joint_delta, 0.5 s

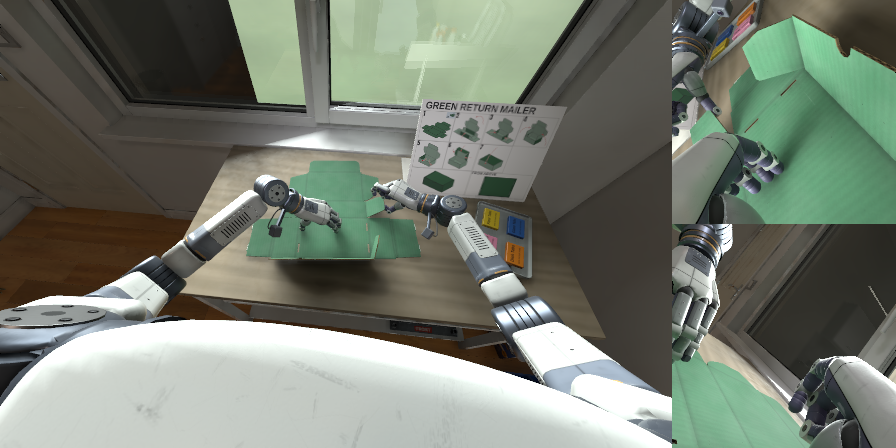R joints 31 21 -34 64 117 -50 -92, 608 -41 788, 24 65 -72, 25 67 70, 27, tips 17 18 106, 16 76 108, 6 44 74, -10 40 66, -21 39 60. L joints 23 35 -36 99 67 -67 -54, 486 128 754, 12 -2 -99, -13 99 -3, 93, tips 12 10 123, 18 -98 125, 4 -98 125, -12 -93 122, -28 -94 107. Torso joints 677. Base. Head 10 57. Camera 115 12 1376, 54 9 -84, 17 -99 0

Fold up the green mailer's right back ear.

R571493401538378534594489t500509499i501491497m500500497r500500498l501500498 L502491485479486496497485t502493502i503502500m500500500r500500500 T499 B500500500 E501499
